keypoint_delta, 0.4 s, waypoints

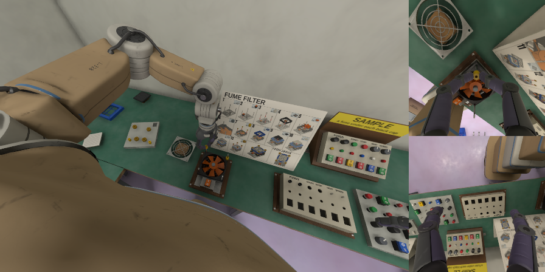R 440 334 -19, 0 100 0, -88 0 47, 126, tips 0 -74 146, 0 74 147. L 9 535 320, 0 100 0, 85 0 52, 8, tips 0 11 146, 0 -13 146. Base. Head 28 55. Camera 646, 0 82 57, 100 0 0

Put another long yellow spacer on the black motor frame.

R499500501502499498502501498i500500500 L500507500494500495507500503t500490496i500515494 B500500500
